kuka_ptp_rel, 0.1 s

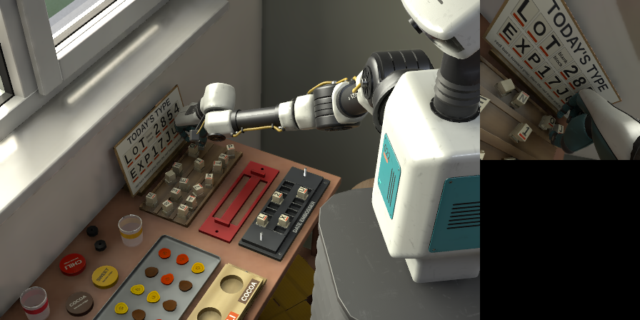R joints 1 45 60 18 -40 26, 349 -689 65, -15 -21 -97, 82 -57 -1, 15, tips 15 26 125, 15 68 126, 7 43 74, -10 40 67, -21 39 60. Torso joints 411. Base. Camera 376 746 1275, -8 -74 -67, -99 11 -1

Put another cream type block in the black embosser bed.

PTP_REL {A1 0.67, A2 -0.22, A3 -1.00, A4 0.34, A5 0.73, A6 -1.13}
GRIP(15.7)
